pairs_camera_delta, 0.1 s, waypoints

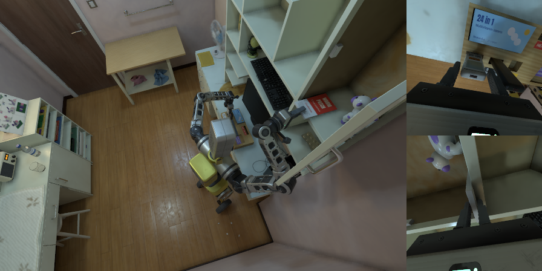R 430 -109 830, 88 -44 14, 8 44 90, 16. L 238 -243 1769, 7 45 89, 28 85 -45, 62. Base. Camera 1632, -8 -44 -89

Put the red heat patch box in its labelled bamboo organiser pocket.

R: position x=+0 y=+0 z=+0 rotation rx=-0.3 ry=-0.1 rz=+0.1 grip=+1 | L: position x=+0 y=+0 z=+0 rotation rx=+0.2 ry=+0.6 rz=+0.2 grip=+2 | base forward=+0 left=+0 turn_left=+0.0
